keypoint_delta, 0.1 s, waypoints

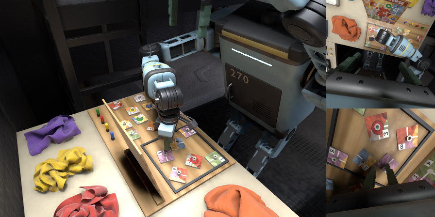R 24 575 535, 1 100 1, -26 1 -96, 28. L 62 158 558, 0 100 0, -54 0 84, 110. Base. Camera 637, 0 61 79, 100 -1 0

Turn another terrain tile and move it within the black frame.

R488504483499499499503499498 L500501500500499500500499500 B500500500
